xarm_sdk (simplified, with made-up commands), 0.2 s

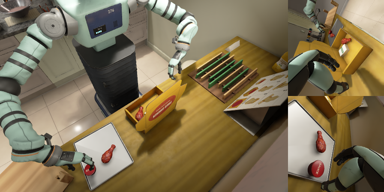R 584 -416 828, 25 -14 -96, 49 87 1, 54, tips 13 6 105, 18 72 105, 3 72 105. L 500 142 895, 34 3 -94, -16 99 -3, 40, tips 13 -13 104, 18 -65 105, 4 -65 106. Base. Camera 822 -278 1445, -47 33 -82, 60 80 -3
right.set_servo_cartesian([583.9, -416.2, 828.3, 179.7, 16.4, 150.3])
right.set_gripper_position(568)
right.move_thumb(13.0, 6.0, 104.6)
right.move_index(18.0, 72.5, 105.1)
right.move_middle(3.4, 72.4, 105.4)
left.set_servo_cartesian([499.7, 141.8, 894.7, -178.4, 20.0, -170.1])
left.set_gripper_position(418)
left.move_thumb(12.6, -13.3, 104.4)
left.move_index(18.0, -65.5, 105.2)
left.move_middle(3.8, -65.4, 105.5)
base.move(0.0, 0.0, 0.0)

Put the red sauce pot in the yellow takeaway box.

right.set_servo_cartesian([584.5, -417.8, 825.4, 180.2, 16.6, 150.2])
right.set_gripper_position(570)
right.move_thumb(13.0, 6.3, 104.6)
right.move_index(18.0, 72.7, 105.1)
right.move_middle(3.5, 72.5, 105.5)
left.set_servo_cartesian([499.7, 142.1, 894.7, -178.5, 20.0, -170.1])
left.set_gripper_position(415)
left.move_thumb(11.9, -13.6, 104.4)
left.move_index(17.9, -65.8, 105.3)
left.move_middle(3.8, -65.5, 105.5)
base.move(0.1, 0.0, 0.0)
